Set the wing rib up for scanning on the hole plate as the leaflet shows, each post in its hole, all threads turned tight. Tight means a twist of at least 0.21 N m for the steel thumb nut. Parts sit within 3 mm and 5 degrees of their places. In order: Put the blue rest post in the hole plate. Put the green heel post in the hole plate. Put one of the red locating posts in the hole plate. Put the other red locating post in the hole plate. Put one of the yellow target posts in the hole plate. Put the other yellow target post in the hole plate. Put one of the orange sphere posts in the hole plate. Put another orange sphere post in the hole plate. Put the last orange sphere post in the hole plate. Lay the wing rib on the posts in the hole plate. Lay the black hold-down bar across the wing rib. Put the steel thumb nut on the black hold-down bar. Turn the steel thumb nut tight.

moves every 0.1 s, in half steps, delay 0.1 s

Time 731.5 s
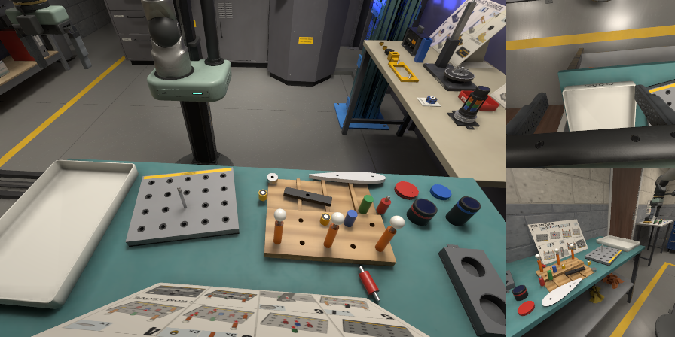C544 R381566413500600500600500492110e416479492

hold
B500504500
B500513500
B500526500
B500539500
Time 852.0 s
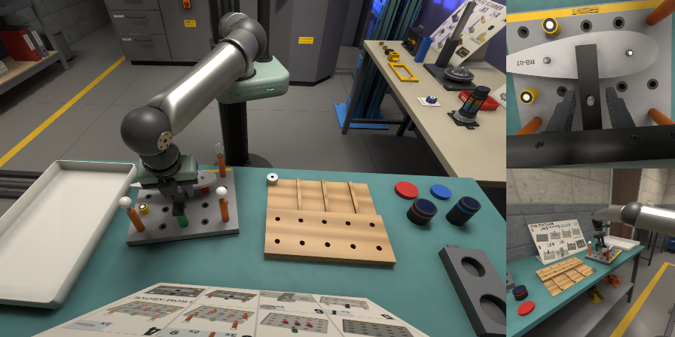C544 R458617349496597525599501513038e498553416

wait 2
R500478500501500498508
R502454501500498500500
R509444505500492500500
R526452510498482499500e538468514
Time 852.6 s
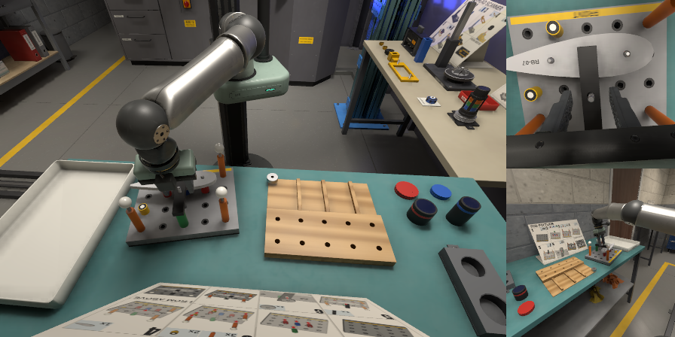C544 R458612349496597525599500513046e497550416

R552470521494466498500e583460530
R579490536490448497500e615450547
R592506542489438496500e619446561
R596514543489436494500e607452565
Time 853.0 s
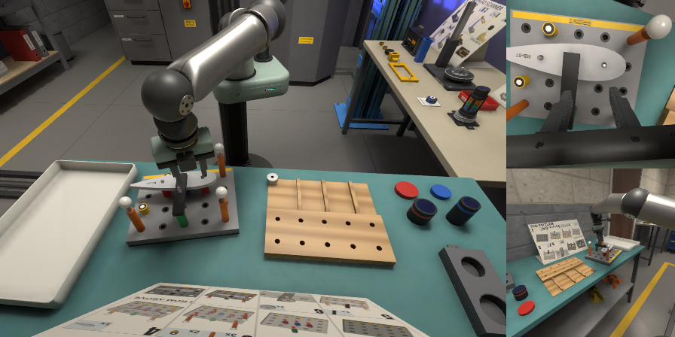C544 R469605353492598519593500538046e513541423

R597522543492436493500e590458566
R597528543492436493500e575458568
R597532543492436491500e559460565
R597534543495436490500e546464559
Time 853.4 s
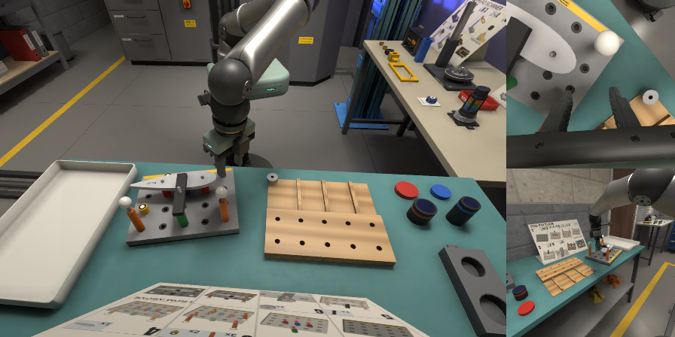C544 R490610363491599507564500577046e533531438

R594540542497438491500e535472549
R585544537497444491500e525480539
R560542528499462491500e516492522
R536534518499478496500
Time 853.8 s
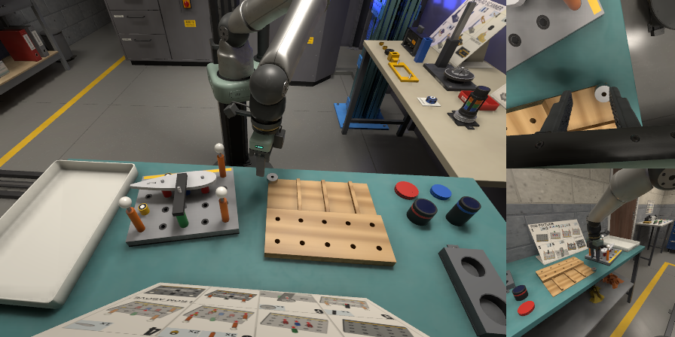C544 R510619372497600501522500597046e542525449

R517520507501490498500
R506508502501496498500
hold
hold
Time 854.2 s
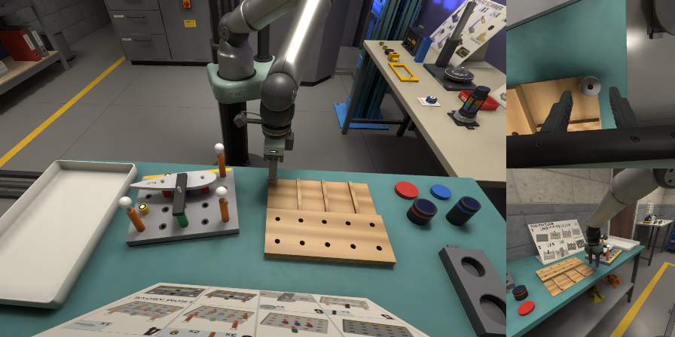C544 R515624375500600501511500599046e543525450

R500518500
R500536500500502500500
R500538500
R500532500
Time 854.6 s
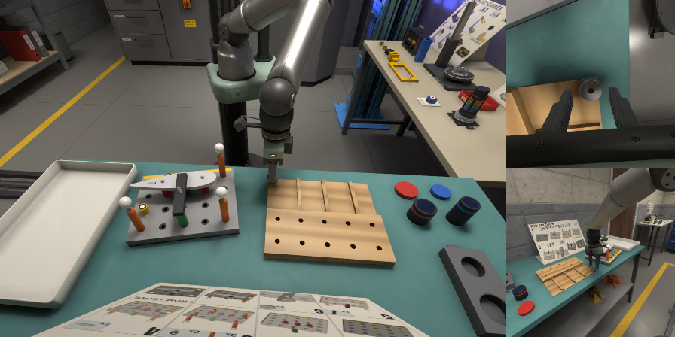C544 R515628375500600501512500599046e543526449

R500524500
R502516501
R499508502
hold
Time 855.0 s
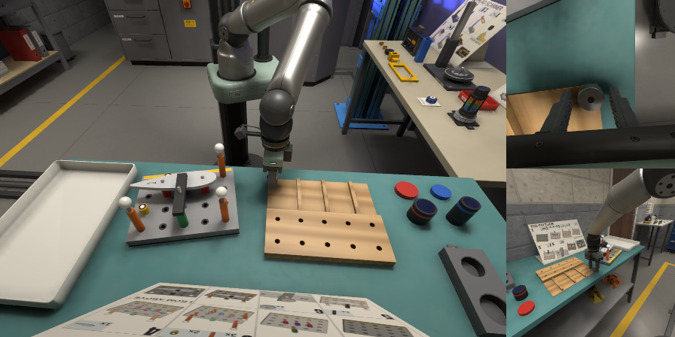C544 R515633375500600501512500599046e543529447

hold
hold
R501476498e503492509
R498454499e501480517
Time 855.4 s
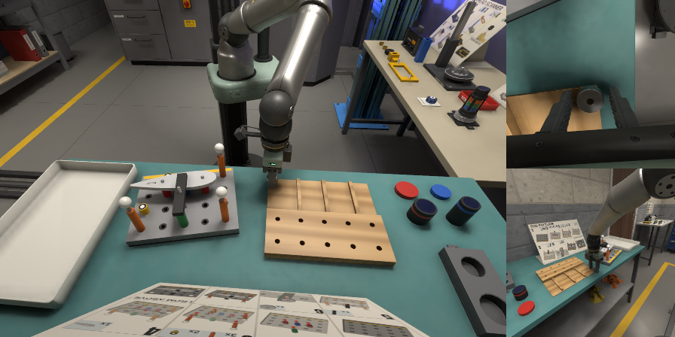C544 R515633375500600501512499599046e543529447

R497448501498500499500e498474518
R498456499
R500474500
hold
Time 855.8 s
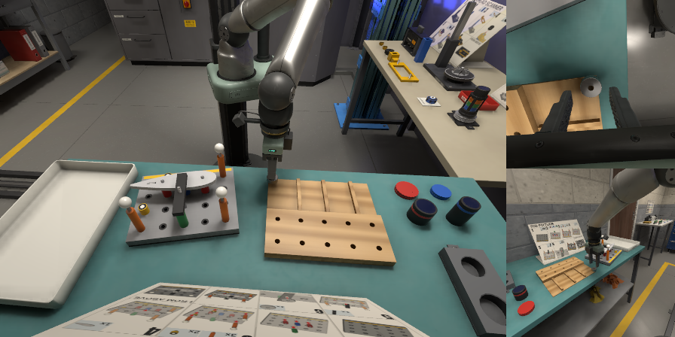C544 R514623375500600499512501599046e543524451

hold
hold
R500518500
R500536500502502501500
R500542500
